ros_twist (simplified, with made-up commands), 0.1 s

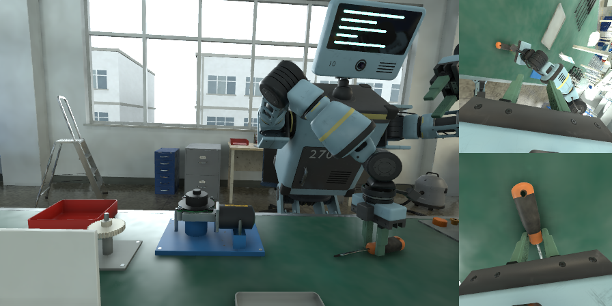R 496 -65 18, 0 5 -100, 97 23 1, 27. L 447 76 371, 24 -66 -72, 25 -67 70, 48. Base. Camera 1024 -447 318, -99 3 -15, 2 100 4

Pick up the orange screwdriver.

right_twist: {linear: {x: 0.000, y: 0.000, z: 0.000}, angular: {x: 0.00, y: 0.00, z: 0.00}}
right_gripper: {position: 0.000}
left_twist: {linear: {x: 0.000, y: 0.000, z: 0.000}, angular: {x: 0.00, y: 0.00, z: 0.00}}
left_gripper: {position: 0.048}
cmd_vel: {linear: {x: 0.000, y: 0.000}, angular: {z: 0.00}}
